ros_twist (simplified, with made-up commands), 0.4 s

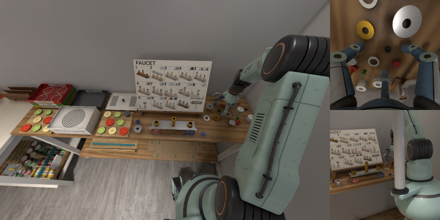R 452 -244 48, -3 4 -100, 91 -42 -5, 91, tips 0 -59 147, 43 25 147, -45 26 147. Base. Camera 43 202 689, 56 -7 -82, -12 -99 0

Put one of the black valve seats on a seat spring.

twist: {linear: {x: 0.015, y: 0.007, z: -0.042}, angular: {x: -0.01, y: -0.02, z: 0.04}}
gripper: {position: 0.058}
thumb: {thumb_x: 0.000, thumb_y: 0.028, thumb_z: -0.001}
index: {index_x: -0.034, index_y: -0.020, index_z: -0.034}
middle: {middle_x: 0.032, middle_y: -0.019, middle_z: -0.031}
cmd_vel: {linear: {x: 0.000, y: 0.000}, angular: {z: 0.000}}
